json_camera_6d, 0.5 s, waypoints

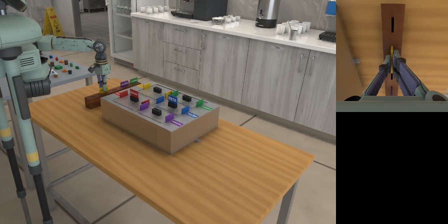R -371 -138 1746, -2 89 45, -72 -32 61, 3. Base. Camera 750, 2 -90 -44
{"arm": {"position": [-0.371, -0.138, 1.746], "rotation": [-0.690, 0.312, -0.653, -0.724, -0.319, 0.612], "gripper": 0.003}, "base": [0.000, 0.000, 0.000]}

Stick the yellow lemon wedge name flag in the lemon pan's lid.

{"arm": {"position": [-0.331, -0.186, 1.707], "rotation": [-0.812, 0.246, -0.529, -0.583, -0.370, 0.723], "gripper": 0.000}, "base": [0.000, 0.000, 0.000]}
